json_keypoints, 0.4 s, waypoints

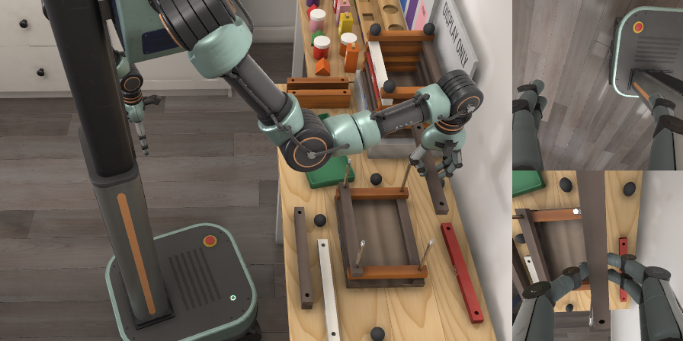R 546 -365 1010, 0 0 -100, 94 -34 0, 18, tips 0 -17 144, 12 17 146, -12 18 146. L 0 301 677, 0 0 -100, 0 -100 0, 126, tips 0 75 145, 12 -74 147, -12 -74 147. Base. Camera -138 -1020 2044, 24 59 -77, 93 -36 1
{"right": {"points": [545.1, -364.2, 1130.1, 527.9, -358.1, 1010.0, 563.2, -370.9, 1010.2], "thumb": [0.0, -17.3, 144.2], "index": [11.5, 17.1, 146.0], "middle": [-11.5, 17.5, 146.1]}, "left": {"points": [0.6, 300.5, 797.0, 0.3, 227.6, 677.0, 0.3, 373.7, 677.1], "thumb": [0.0, 75.1, 145.4], "index": [11.5, -74.1, 146.5], "middle": [-11.5, -74.1, 146.5]}, "base": [0.0, 0.0, 0.000]}

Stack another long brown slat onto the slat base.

{"right": {"points": [497.3, -418.6, 1119.4, 489.7, -414.8, 999.2, 510.8, -422.8, 999.7], "thumb": [0.0, 8.8, 131.2], "index": [11.5, -5.0, 136.8], "middle": [-11.5, -6.4, 136.1]}, "left": {"points": [-0.2, 299.7, 797.5, -0.3, 226.8, 677.4, -0.3, 372.9, 677.6]}, "base": [0.1, 0.0, 0.000]}
